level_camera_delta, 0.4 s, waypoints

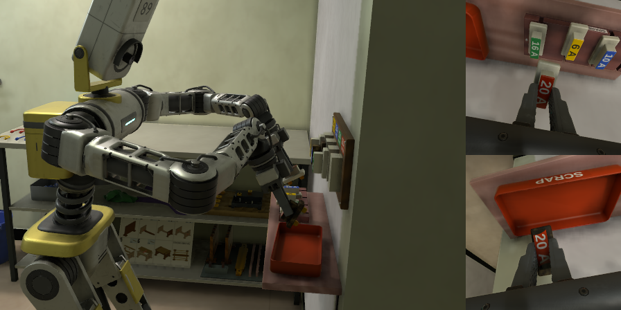R 143 436 1105, 48 88 -5, 11 0 99, 17. L 179 421 1403, 53 84 -7, 16 -2 99, 17. Camera 576, 1 27 96, 100 -2 0

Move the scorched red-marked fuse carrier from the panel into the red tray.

R505567513502500520484 L489475408495499469483
